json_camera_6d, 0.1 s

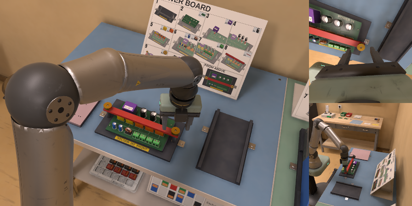R 66 69 833, -6 64 76, 100 3 5, 60. Base. Camera 760, 6 -65 -76
{"arm": {"position": [0.066, 0.069, 0.833], "rotation": [-0.006, -0.764, 0.645, 0.998, 0.031, 0.046], "gripper": 0.060}, "base": [0.000, 0.000, 0.000]}

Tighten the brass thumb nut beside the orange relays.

{"arm": {"position": [0.061, 0.055, 0.789], "rotation": [-0.006, -0.764, 0.645, 0.998, 0.031, 0.047], "gripper": 0.060}, "base": [0.000, 0.000, 0.000]}
